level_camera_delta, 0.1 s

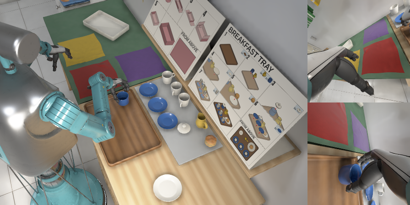R -189 1330 1155, 34 93 -16, 43 0 90, 81, tips 15 -1 124, 21 94 125, 4 94 125. L -504 1191 1262, 0 100 0, -57 0 -82, 96, tips 15 12 123, 21 -106 124, 4 -106 125. Base. Camera 1392, -1 77 64, 100 1 0

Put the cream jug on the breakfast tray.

R503479500500500500501t500500500i500500500m500500500 B500500500
